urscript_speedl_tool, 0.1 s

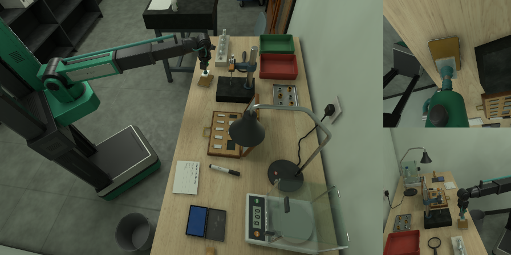R -5 800 916, 0 100 -1, 95 0 -30, 0. Camera 867, -9 82 56, 99 10 0

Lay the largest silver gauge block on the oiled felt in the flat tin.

speedl(in_tool([0.005, 0.005, 0.016, 0.00, 0.00, 0.00]), a=5)
rq_move(255)
